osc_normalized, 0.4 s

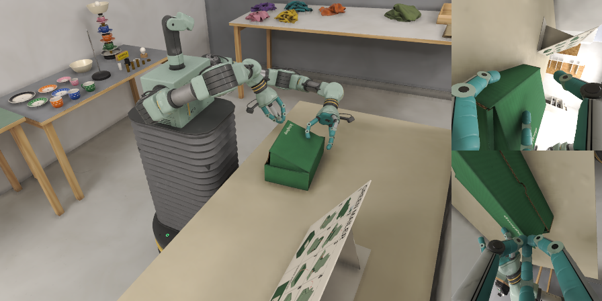R 459 67 165, 51 9 -86, -47 86 -19, 0, tips 0 -6 146, 6 5 147, -8 5 147. L 635 80 108, 10 -91 -41, 63 -26 73, 99, tips 0 58 146, 50 -29 147, -49 -29 147. Base. Camera 900 -1060 878, -44 69 -58, 87 49 -8

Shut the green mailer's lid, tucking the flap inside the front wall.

[0.132, -0.081, 0.013, -0.006, 0.082, 0.050, 1.00, 0.000, 0.000, 0.000, 0.000, 0.000, 0.000, 0.000, 0.000, 0.000, 0.000, 0.002, 0.000, 0.000, 0.000, 0.000, -0.37, 0.000, 0.000, 0.000, 0.000, 0.000, 0.000, 0.000, 0.000, 0.000, 0.000, 0.000, 0.000]
